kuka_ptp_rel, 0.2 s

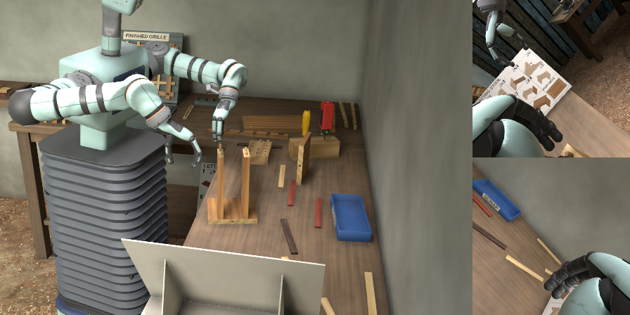R joints 65 95 -44 100 116 -73 31, 523 -392 322, 0 0 -100, 97 26 0, 45, tips 13 10 104, 18 68 106, 4 68 105. L joints 85 22 -48 82 106 -83 15, 495 -117 279, 0 -7 -100, -18 98 -7, 17, tips 13 -24 105, 17 -54 105, 3 -54 105. Torso joints 240. Base. Camera 1132 -1480 893, -36 84 -41, 92 40 2

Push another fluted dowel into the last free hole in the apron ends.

R: GRIP(44.4)
L: PTP_REL {A1 -0.63, A2 -0.47, A3 -0.27, A4 -0.23, A5 -0.87, A6 0.59, A7 -0.46}
L: GRIP(16.9)
